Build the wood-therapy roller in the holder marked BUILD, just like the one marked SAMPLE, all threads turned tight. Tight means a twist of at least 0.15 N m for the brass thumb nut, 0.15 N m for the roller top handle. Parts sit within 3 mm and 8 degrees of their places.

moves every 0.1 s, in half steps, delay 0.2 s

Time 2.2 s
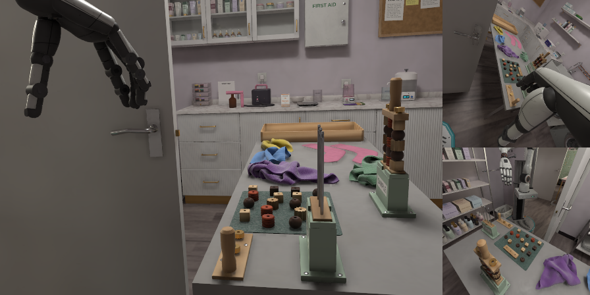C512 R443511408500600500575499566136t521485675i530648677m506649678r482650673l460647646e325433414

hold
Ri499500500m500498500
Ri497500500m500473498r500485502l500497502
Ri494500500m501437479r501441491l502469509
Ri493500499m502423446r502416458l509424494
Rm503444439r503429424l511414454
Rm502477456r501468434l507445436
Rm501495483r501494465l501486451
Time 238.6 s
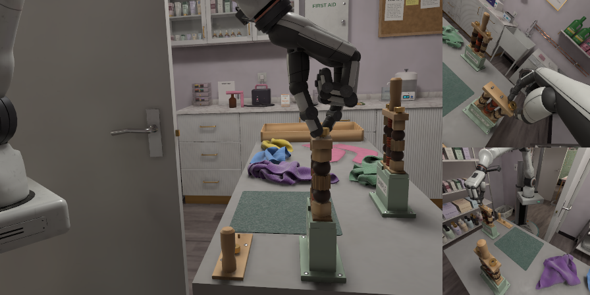C512 R545526414504600500600496503000t506553676i539580676m509564598r486560588l469558579e411440431

Ri495493497
Rt510504499i494493497
Rt511505498i494493497
Rt512506497i493493496
Rt512507497i493493496
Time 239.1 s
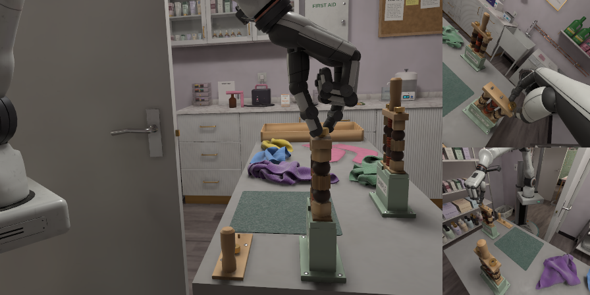C512 R545526414504600500600496503002t510550677i534582677m509564598r486560588l469558579e411440431

Rt512509497i494492496
Rt511510497i495491497
hold
Rt503498500i497502500
Rt501495500i499505500
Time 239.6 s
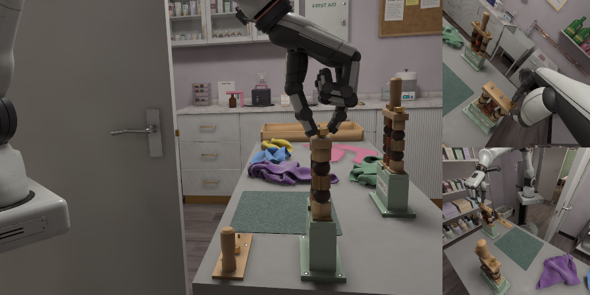C512 R545526414504600500600496503008t521546676i523586677m509563598r486560588l469558579e411440431

Rt499495500i501505500
Rt494498500i506502500
Rt487503500i512498500
Rt484508500i515493500
Rt487509499i511491499
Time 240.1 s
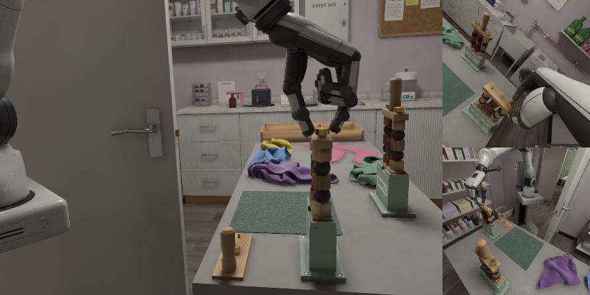C512 R545526414504600500600496503014t515542676i529590677m509564598r486560588l469558579e411440431

Rt496509499i504491499
Rt504510499i497490498
Rt509511499i494489498
Rt509506500i495492498
Rt509505499i495493497
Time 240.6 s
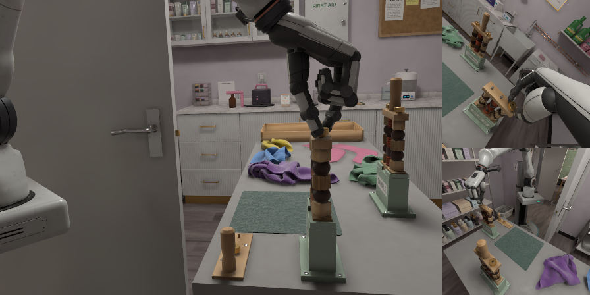C512 R545526414504600501600496503000t506554676i538579677m509564598r486560588l469558579e411440431

Rt510505499i495494497
Rt510505498i494494496
Rt512506498i494494497
Rt512507497i493493496
Rt512508497i493492496
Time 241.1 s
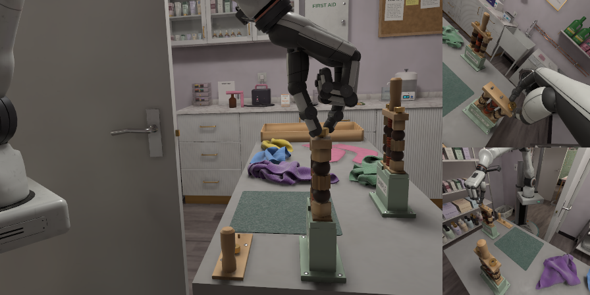C512 R545526414504600500600496503003t511549676i533583677m509564598r486560588l469558579e411440431

Rt511509497i494491497
Rt510510497
Rt504499500i497501500
Rt502496500i499504500
Rt501495500i500505500
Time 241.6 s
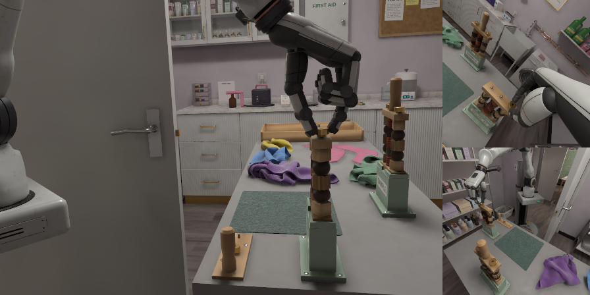C512 R545526414504600500600496503008t521545676i523586677m509563598r486560588l469558579e411440431

Rt497497500i504504500
Rt490501500i510500500
Rt484506500i514495500
Rt485509500i514492500
Rt492509499i507491499
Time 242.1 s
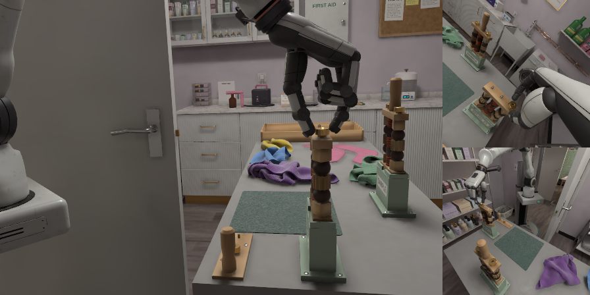C512 R545526414504600500600496503012t512543676i533589677m509564598r486560588l469558579e411440431

Rt502510499i500491498
Rt508511499i495489497
Rt509510499i494489497
Rt509505500i495493498
Ri495493497
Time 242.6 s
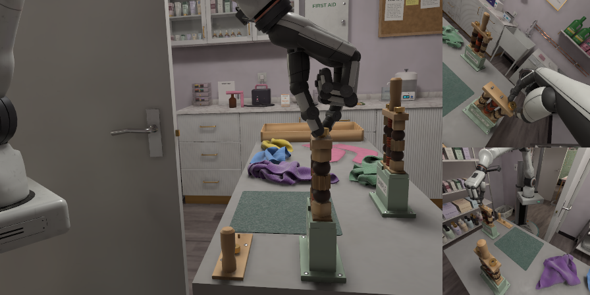C512 R545526414504600500600496503000t507554676i538579677m509564598r486560588l469558579e411440431

Rt510504499i494494497
Rt511505498i493494497
Rt513505497i493493496
Rt513507497i493492496
Rt512509497i494492497
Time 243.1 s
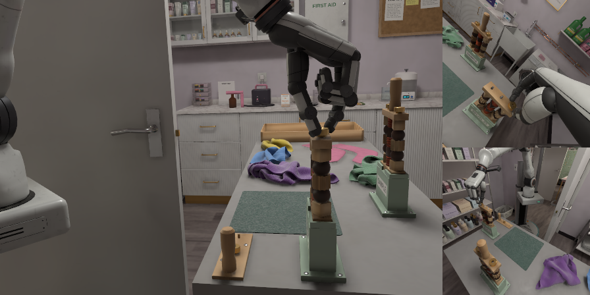C512 R545526414504600500600496503004t512548676i531584677m509564598r486560588l469558579e411440431

Rt510510497i495491497
Rt508511497
Rt503498500i498503500
Rt501495500i499505500
Rt499496500i502505500
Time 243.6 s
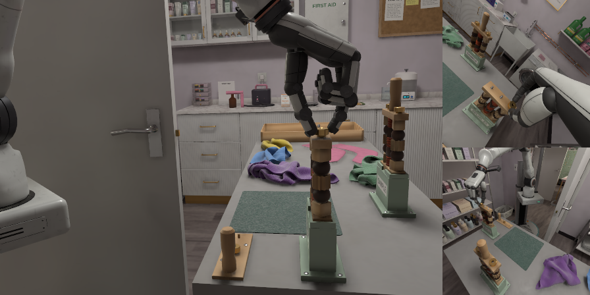C512 R545526414504600500600496503009t521545676i523586677m509563598r486560588l469558579e411440431

Rt492498500i507502500
Rt486504500i514497500
Rt484508500i515492500
Rt489509499i510491499
Rt497509499i502491499
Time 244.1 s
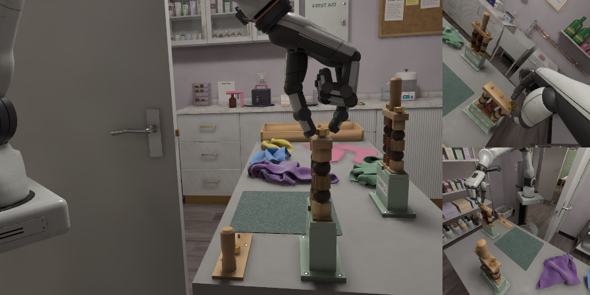C512 R545526414504600500600496503009t508545677i536587677m509564598r486560588l469558579e411440431

Rt505510499i496490498
Rt509511499i494489497
Rt509506500i495492498
Rt509505499i495493497
Rt510505499i495494497
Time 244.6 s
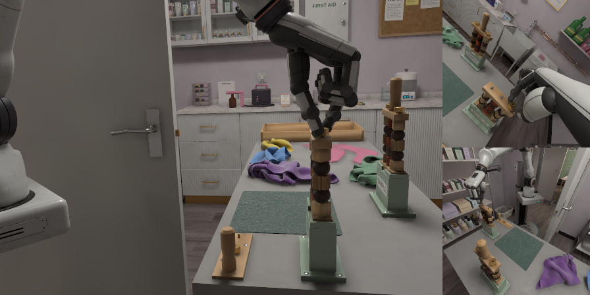C512 R545526414504600500600496503000t506553676i537580677m509564598r486560588l469558579e411440431

Rt511505498i494494496
Rt512506498i493494497
Rt513506497i493493496
Rt512508497i493492497
Rt511510497i495491497
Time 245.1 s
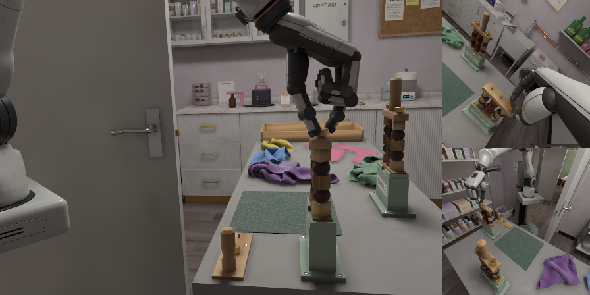C512 R545526414504600500600496503005t514548676i529584677m509564598r486560588l469558579e411440431

Rt509511497i497491497
Rt504499500i498501500
Rt501496500i499504500
Rt500495500i500505500
Rt495497500i504503500
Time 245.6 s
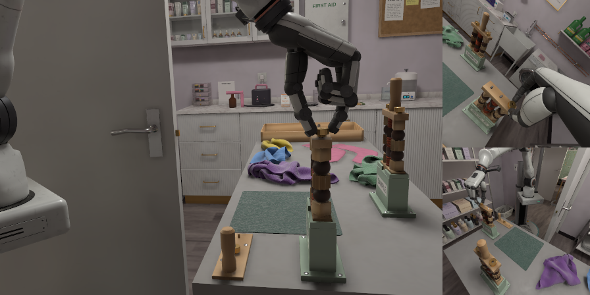C512 R545526414504600500600496503010t521544676i523588677m509564598r486560588l469558579e411440431

Rt488501500i511499500
Rt484506500i515494500
Rt486509500i514492500
Rt494509499i506492499
Rt503510499i498490498
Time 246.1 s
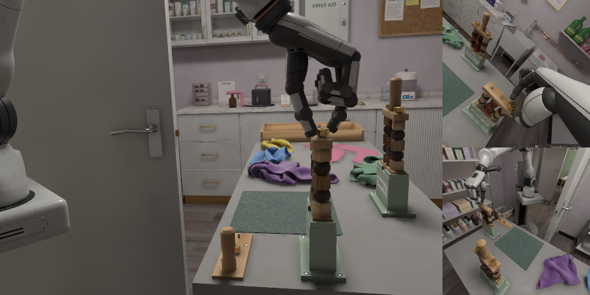C512 R545526414504600500600496503007t505546677i539585677m509564598r486560588l469558579e411440431

Rt509511499i494489497
Rt510507500i494492498
hold
R496500500t509505499i495493497
Rt510505498i495493496
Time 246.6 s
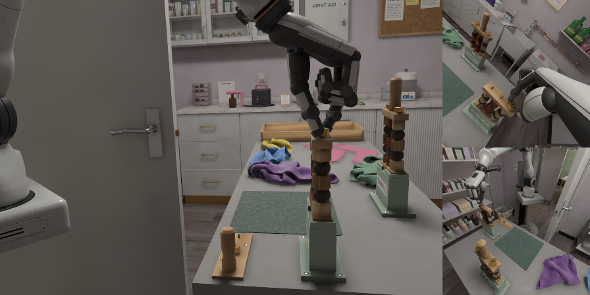C512 R545526414504600500600496503000t507553676i537581677m509564598r486560588l469558579e411440431

Rt511505497i493493496
Rt512506497i493493496
Rt512507498i493492497
Rt512509497i494491497
Rt511510497i496491497
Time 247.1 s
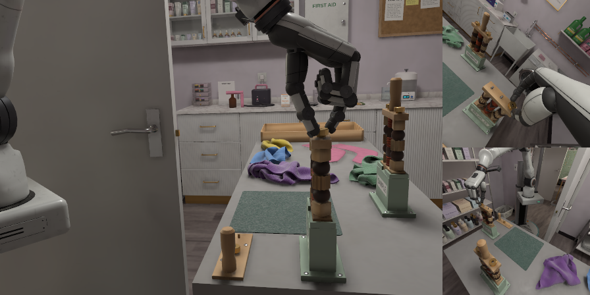C512 R544526414504600500600496503006t515547676i528585677m509564598r486560588l469558579e411440431

Rt505499500i497501500
R498498502t502497500i499503500
Rt501495500i499505500
Rt498497500i502504500
Rt491500500i508501500
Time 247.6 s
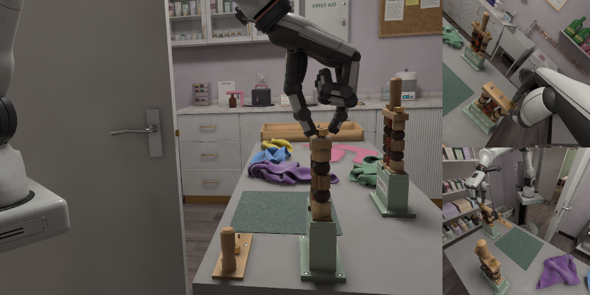C512 R544527414504600501600496503012t521543676i523589677m509564598r486560588l469558579e411440431

Rt485505500i514496500
Rt484508500i515492500
Rt490509499i509491499
Rt499509499i501491498
Rt507511499i495490498
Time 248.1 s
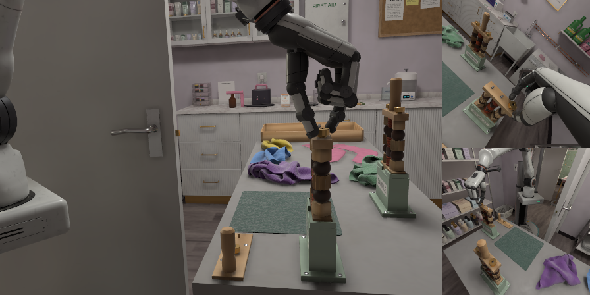C512 R544527414504600500600496503004t503548676i540583677m509564598r486560588l469558579e411440431

Rt510511499i494489497
Rt509505500i495493498
Rt509504499
Rt510504499i494494497
Rt511505498i494494497
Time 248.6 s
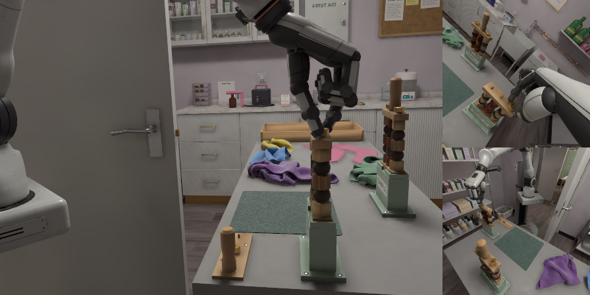C512 R545526414504600500600496503000t507553676i536580677m509564598r486560588l469558579e411440431

Rt512506498i493494497
Rt513507497i494493496
Rt512508497i494492496
Rt511510497i495491497
hold
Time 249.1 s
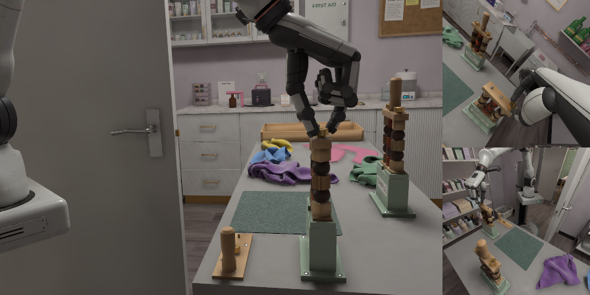C512 R545527414504600500600496503006t516547676i527585677m509564598r486560588l469558579e411440431

Rt503498500i497502500
Rt502495500i499505500
Rt500495500i501505500
Rt494498500i506502500
Rt487503500i512497500
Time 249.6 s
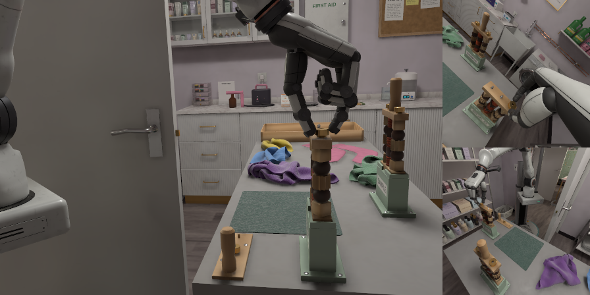C512 R544527414504600501600496503014t521541676i524591677m509564598r486560588l469558579e411440431

Rt484507500i515493500
Rt488509499i512491499
Rt496509499i504492499
Rt504510499i497490498
Rt509511499i494489497
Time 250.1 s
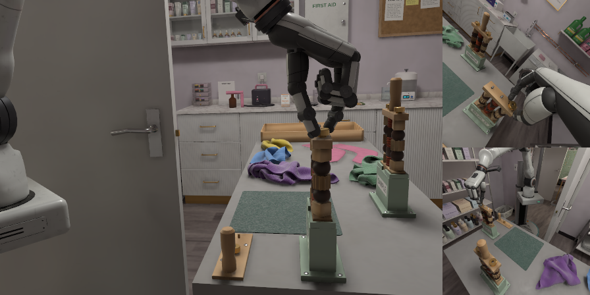C512 R544526414504600500600496503000t504551676i540581676m509564598r486560588l469558579e411440431

Rt509506500i494492498
Rt509505500
Rt510505499i495493497
Rt510505498i494493496
Rt511506497i493493496
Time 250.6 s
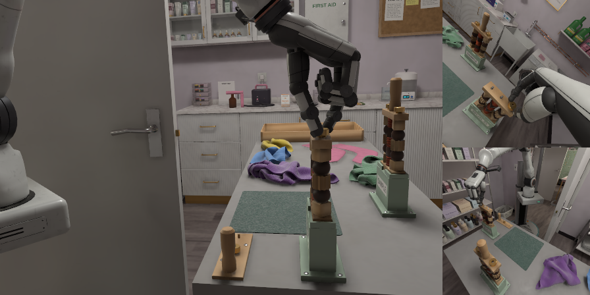C512 R545526414504600500600496503000t508552676i536581677m509564598r486560588l469558579e411440431

Rt512507497i493493496
Rt512508497i494492496
Rt511510497i495491497
Rt509511497i496490497
Rt504499500i497501500
